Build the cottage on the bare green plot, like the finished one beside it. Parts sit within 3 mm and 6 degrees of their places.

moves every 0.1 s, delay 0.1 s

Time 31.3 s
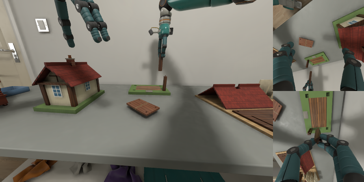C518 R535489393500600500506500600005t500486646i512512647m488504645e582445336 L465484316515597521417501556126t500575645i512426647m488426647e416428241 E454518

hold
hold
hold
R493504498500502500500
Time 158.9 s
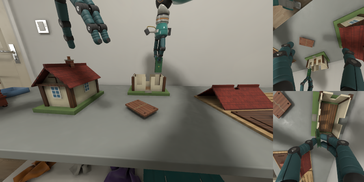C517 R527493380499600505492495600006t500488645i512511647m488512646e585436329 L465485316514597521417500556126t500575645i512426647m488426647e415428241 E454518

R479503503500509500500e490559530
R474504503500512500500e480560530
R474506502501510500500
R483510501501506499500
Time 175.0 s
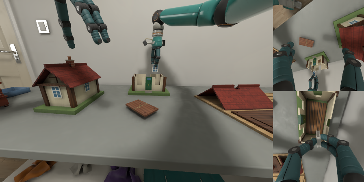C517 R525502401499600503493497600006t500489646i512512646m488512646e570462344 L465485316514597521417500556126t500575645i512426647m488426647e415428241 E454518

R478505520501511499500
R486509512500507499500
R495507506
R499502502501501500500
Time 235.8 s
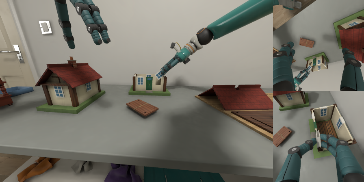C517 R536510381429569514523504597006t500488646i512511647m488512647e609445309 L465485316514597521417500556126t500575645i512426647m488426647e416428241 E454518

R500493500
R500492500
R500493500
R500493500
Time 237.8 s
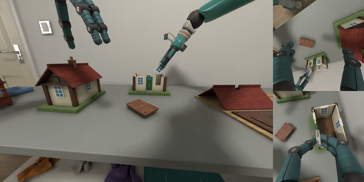C517 R534502381451587508521502598006t500488646i512511647m488512647e602438315 L465485316514597521417500556126t500575645i512426647m488426647e416428241 E454518

R494499501498497483500
R494499501498497484500
R493499500499498484500
R493498500499498484500
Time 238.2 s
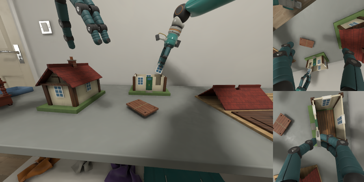C517 R532502381474596504517500599006t500488646i512511647m488512647e595439324 L465485316514597521417500556126t500575645i512426647m488426647e416428241 E454518

R494499500499497484500
R495500501499497485500
R496504501500498488500
R497507500500499493500
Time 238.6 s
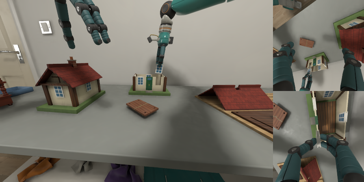C517 R530502381497600503512498599006t500488646i512511647m488512647e587442331 L465485316514597521417500556126t500575645i512426647m488426647e416428241 E454518

R498505499500499497500
hold
hold
hold
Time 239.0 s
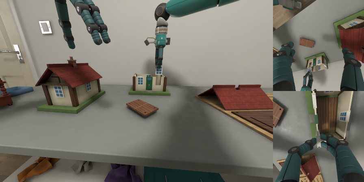C517 R529504381501600503511497599006t500488646i512511647m488512647e586443332 L465485316514597521417500556126t500575645i512426647m488426647e416428241 E454518

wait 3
R500502500500501499500
R500505500
R500506500500500499500
R500505500500500499500
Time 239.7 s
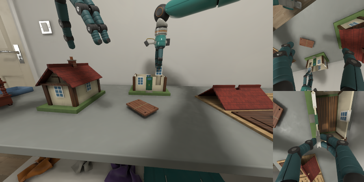C517 R529505381503600503512497599006t500488646i512511647m488512647e586443332 L465485316514597521417500556126t500575645i512426647m488426647e416428241 E454518

R500505500
R500506500
R500506500
R500505500
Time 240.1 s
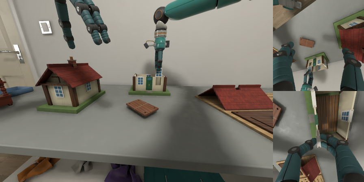C517 R529507381503600503512497599006t500488646i512511647m488512647e586443333 L465485316514597521417500556126t500575645i512426647m488426647e416428241 E454518

R500503500
hold
hold
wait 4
R500508500
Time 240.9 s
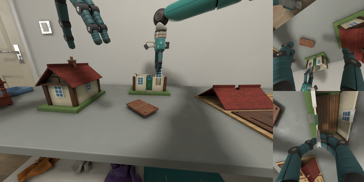C517 R529508381503600503512497599006t500488646i512511647m488512647e586444333 L465485316514597521417500556126t500575645i512426647m488426647e416428241 E454518

R501517500
R501522500
R501522499
R500517499
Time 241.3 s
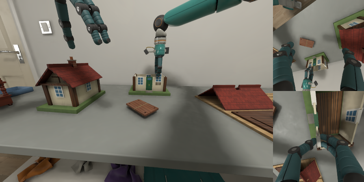C517 R530517381503600503512497599006t500488646i512511647m488512647e585445333 L465485316514597521417500556126t500575645i512426647m488426647e416428241 E454518

R500510500t500506497i500496498m500495498
R500504500500500500500t500502499i500499499m500498499
R500501500t500499500i500501500m500501500
Rt500498500i500502500m500502500
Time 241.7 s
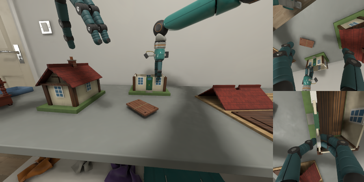C517 R530519381503600503512497599008t500487646i512512647m488513647e585445334 L465485316514597521417500556126t500575645i512426647m488426647e416428241 E454518

Rt500497500i500503500m500504500
Rt500496500i500504500m500505500
Rt500495500i500505500
hold
hold
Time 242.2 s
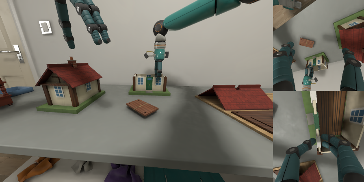C517 R530519381503600503512497599018t500482646i512517647m488518647e585445334 L465485316514597521417500556126t500575645i512426647m488426647e416428241 E454518

hold
hold
hold
R500492500
R501483502500499500500
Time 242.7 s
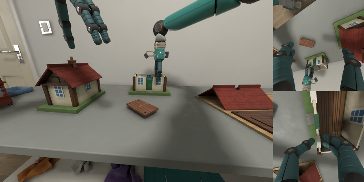C517 R530518381503600503512497599020t500481646i512518647m488518647e585445334 L465485316514597521417500556126t500575645i512426647m488426647e416428241 E454518

R507477510500495500500
R513477518500489500500
R518486524500486500500
R520496527500484500500
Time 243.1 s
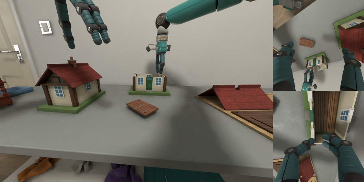C517 R534510388502600503498497600020t500481646i512518647m488518647e585444333 L465485316514597521417500556126t500575645i512426647m488426647e416428241 E454518

R520500528499483500500
R520500528500483501500
R519500527500484501500
R519499525500485500500
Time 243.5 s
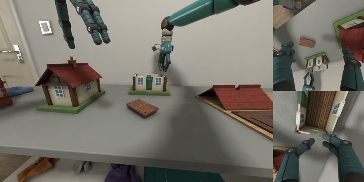C517 R543509401500600503473497596020t500481646i512518647m488518647e583446336 L465485316514597521417500556126t500575645i512426647m488426647e416428241 E454518

R514500519500488500500
R509500512500492500500
R504500506501496500500
hold
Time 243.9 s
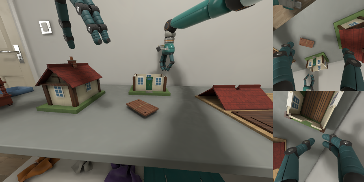C517 R547509407499600503461497592020t500481646i512518647m488518647e580448338 L465485316514597521417500556126t500575645i512426647m488426647e416428241 E454518

hold
hold
B498499497
B492497488
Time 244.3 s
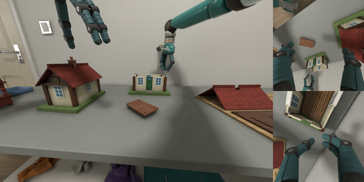C517 R547509407499600504461496592020t500481646i512518647m488518647e581448337 L465485316515597521417500556126t500575645i512426647m488426647e416428241 E454518

B484494475
R503499499500500500500 B475490461
B467487450
B461486441
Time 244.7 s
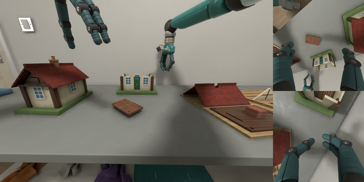C518 R547509407500600503461497592020t500481646i512518647m488518647e581448337 L465485316515597521417500556126t500575645i512426647m488426647e416428241 E454518

B457485434
B454484429
B452483426
B452483427
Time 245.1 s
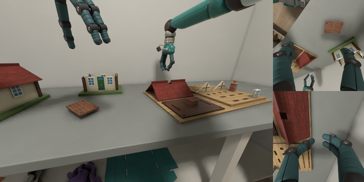C518 R547509407499600504461497592020t500481646i512518647m488518647e580448337 L465485316514597521417500556126t500575645i512426647m488426647e416428241 E454518

B453484429
B457485434
B463487442
B469489452
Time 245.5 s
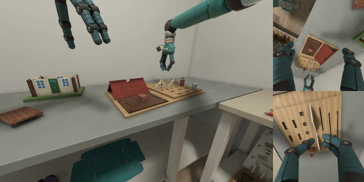C517 R547509407499600504461496592020t500481646i512518647m488518647e580448338 L465485316514597521417500556126t500575645i512426647m488426647e415428241 E454518

B476491463
B484493475
B492497487
hold
